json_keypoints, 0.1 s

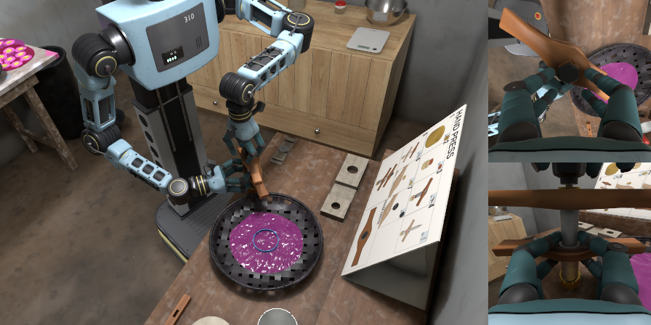R 414 -33 887, 43 90 0, 90 -43 0, 16, tips 19 -16 129, 19 16 129, -19 20 131, -19 -20 130. L 420 -47 986, -1 2 -100, 100 10 -1, 40, tips 19 28 131, 19 -28 131, -19 -28 131, -19 28 131. Base. Camera 1025 -522 1745, -55 42 -72, 67 74 -8
{"right": {"points": [362.7, -141.2, 887.0, 398.1, -25.1, 886.8, 430.5, -40.6, 886.9], "thumb": [18.7, -16.1, 129.1], "index": [18.6, 16.1, 129.5], "middle": [-18.6, 19.8, 130.5], "ring": [-18.6, -19.9, 130.1]}, "left": {"points": [421.1, -49.7, 1106.3, 450.2, -44.2, 986.2, 390.1, -50.2, 986.5], "thumb": [18.6, 28.4, 130.9], "index": [18.6, -28.3, 131.1], "middle": [-18.6, -27.7, 131.0], "ring": [-18.6, 27.6, 130.7]}, "base": [0.0, 0.0, 0.000]}

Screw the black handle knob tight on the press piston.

{"right": {"points": [342.4, -129.9, 887.5, 404.4, -26.6, 887.3, 421.5, -39.0, 887.3], "thumb": [18.7, 12.9, 114.1], "index": [18.6, -29.6, 89.2], "middle": [-18.6, -30.2, 84.5], "ring": [-18.6, 30.0, 85.8]}, "left": {"points": [432.8, -43.5, 1106.8, 451.9, -20.8, 986.7, 408.9, -63.3, 987.0], "thumb": [18.7, 28.3, 131.0], "index": [18.6, -28.4, 131.1], "middle": [-18.6, -28.2, 131.1], "ring": [-18.6, 27.5, 130.8]}, "base": [0.1, 0.0, 0.000]}
